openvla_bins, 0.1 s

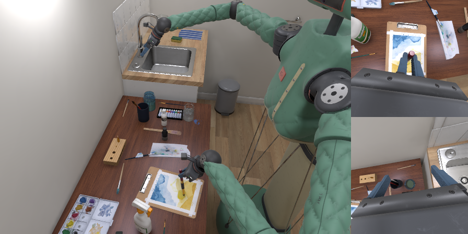R -200 -426 1520, -63 55 55, 8 -66 75, 109. L 31 267 1123, -54 43 72, 44 -59 68, 12. Base. Camera 1130, 2 -75 -66

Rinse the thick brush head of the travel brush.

128 128 128 128 128 128 252 127 131 125 128 128 128 0 128 128 128
